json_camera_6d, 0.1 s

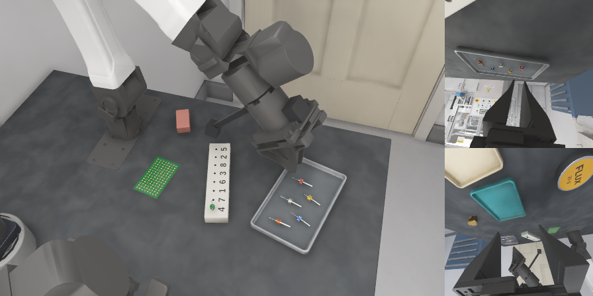R -117 214 473, 34 15 93, -88 -31 37, 75. L 115 25 655, 62 70 36, 52 -71 47, 18. Camera 579, -5 -64 -77
{"right": {"position": [-0.117, 0.214, 0.473], "rotation": [-0.339, 0.940, -0.028, -0.878, -0.305, 0.369], "gripper": 0.075}, "left": {"position": [0.115, 0.025, 0.655], "rotation": [-0.583, 0.108, 0.805, 0.524, -0.707, 0.475], "gripper": 0.018}}

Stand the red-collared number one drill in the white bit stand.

{"right": {"position": [-0.117, 0.214, 0.473], "rotation": [-0.339, 0.941, -0.028, -0.878, -0.305, 0.369], "gripper": 0.075}, "left": {"position": [0.122, 0.031, 0.662], "rotation": [-0.609, 0.170, 0.775, 0.478, -0.701, 0.530], "gripper": 0.018}}
